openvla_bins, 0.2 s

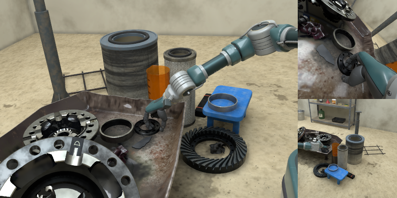R 29 110 1148, 7 87 48, -91 -15 40, 28, tips 15 26 124, 24 68 125, 6 69 125, -10 40 66, -21 39 59. Camera 825, -6 -87 -48

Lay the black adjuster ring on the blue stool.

128 128 128 128 128 128 58 128 131 128 127 129 128 128 125 128 128 128 128 128 128 128
